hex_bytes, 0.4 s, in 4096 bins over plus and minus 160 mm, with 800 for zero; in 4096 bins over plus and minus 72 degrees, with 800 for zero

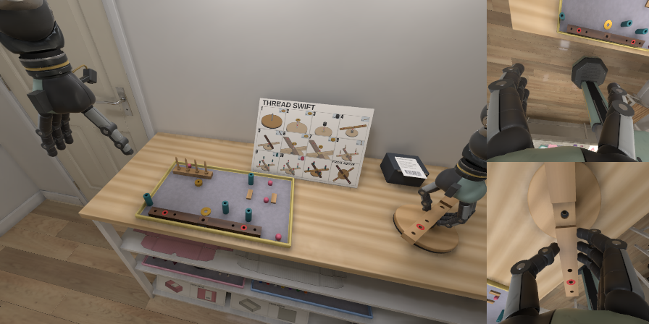R 539 494 376, 3 100 -1, 53 -2 -85, 24, tips 0 -21 144, 23 20 147, 0 20 146, -23 20 146. L -316 261 369, 0 100 0, 99 0 -11, 126, tips 0 76 145, 23 -74 147, 0 -74 147, -23 -74 147. Base. Camera 615, 0 64 77, 100 0 0

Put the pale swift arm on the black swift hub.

7F980684B800800800ECB800800800800800800800800800800800800800800800800800800000800800800800800800800800800800800800800800800
